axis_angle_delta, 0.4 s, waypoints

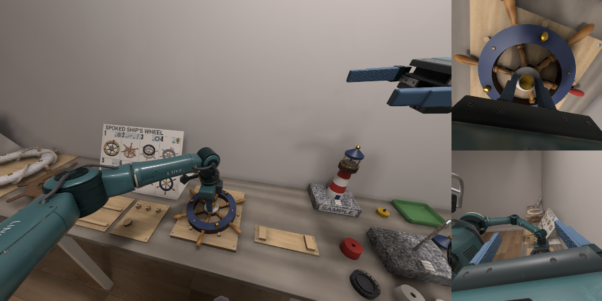R 373 -246 486, 19 98 -7, 97 -18 13, 110. L 515 44 45, 0 0 -100, 99 -16 0, 36. Base. Camera 119 -2 517, 86 -2 -51, -2 -100 0

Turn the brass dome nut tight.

right position: 0.0 0.0 0.0
left position: 0.0 0.0 0.0; rotation: -0.04 -0.01 -1.00 2.9; gripper: 0.0
base: 0.0 0.0 0.0
